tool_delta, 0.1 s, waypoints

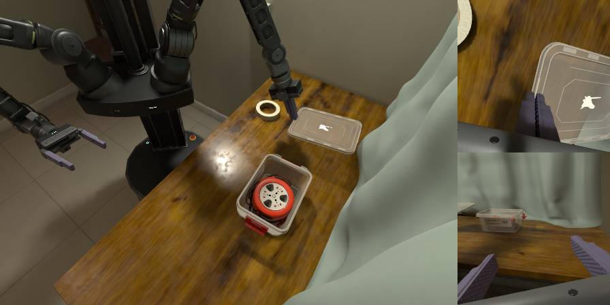R -460 584 422, 89 12 -44, -41 -23 -88, 110. L 261 629 645, 42 87 -24, 76 -49 -43, 2. Camera 742, 0 80 59, 100 0 0

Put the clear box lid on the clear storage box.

R500500500501500500500 L490502465502490519498
